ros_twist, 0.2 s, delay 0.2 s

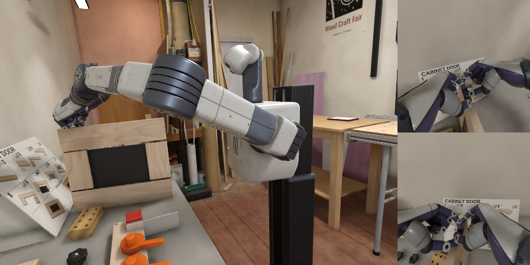R 690 -40 320, 5 64 -76, 100 -1 6, 15, tips 23 28 123, 19 72 125, 6 44 72, -9 41 64, -21 39 58. L 665 -25 319, 6 -64 -76, -100 -1 -7, 9, tips 22 -36 121, 19 -76 125, 7 -44 70, -10 -41 62, -21 -39 56. Base. Camera 359 720 386, -15 -97 -18, -98 16 -8

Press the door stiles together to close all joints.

right_twist: {linear: {x: -0.010, y: -0.005, z: 0.076}, angular: {x: 0.00, y: 0.00, z: 0.00}}
right_gripper: {position: 0.025}
right_thumb: {thumb_x: 0.000, thumb_y: 0.000, thumb_z: 0.000}
right_index: {index_x: 0.000, index_y: 0.000, index_z: 0.000}
right_middle: {middle_x: 0.000, middle_y: 0.000, middle_z: 0.000}
right_ring: {ring_x: 0.000, ring_y: 0.000, ring_z: 0.000}
right_little: {little_x: 0.000, little_y: 0.000, little_z: 0.000}
left_twist: {linear: {x: -0.011, y: 0.004, z: 0.081}, angular: {x: 0.00, y: 0.00, z: 0.00}}
left_gripper: {position: 0.030}
left_thumb: {thumb_x: 0.002, thumb_y: 0.027, thumb_z: -0.003}
left_index: {index_x: -0.002, index_y: -0.015, index_z: -0.002}
left_middle: {middle_x: 0.000, middle_y: 0.000, middle_z: 0.015}
left_ring: {ring_x: -0.005, ring_y: 0.000, ring_z: 0.006}
left_little: {little_x: 0.000, little_y: 0.000, little_z: 0.000}
cmd_vel: {linear: {x: 0.000, y: 0.000}, angular: {z: 0.00}}
